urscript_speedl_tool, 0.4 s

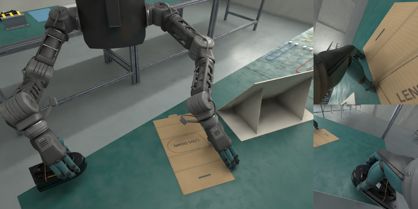R -265 593 399, 23 96 16, 54 0 -84, 68, tips 15 2 125, 21 83 126, 4 86 126, -12 84 122. L 258 681 502, 39 91 12, -33 2 94, 96, tips 14 13 122, 20 -106 124, 4 -106 125, -13 -107 122. Base. Camera 1492, 1 66 75, 100 -1 0

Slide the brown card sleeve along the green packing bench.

speedl(in_tool([0.000, 0.000, 0.000, 0.00, 0.00, 0.00]), a=5) # right
rq_move(115) # right
set_thumb([0.000, 0.000, 0.000]) # right
set_index([0.000, 0.000, 0.000]) # right
set_middle([0.000, 0.000, 0.000]) # right
set_ring([0.000, 0.000, 0.000]) # right
speedl(in_tool([0.152, -0.039, -0.066, 0.25, 0.02, 0.56]), a=5) # left
rq_move(0) # left
set_thumb([0.003, -0.002, 0.000]) # left
set_index([0.000, 0.000, 0.000]) # left
set_middle([0.000, 0.000, 0.000]) # left
set_ring([0.000, 0.000, 0.000]) # left
set_base([0.000, 0.000, 0.000])
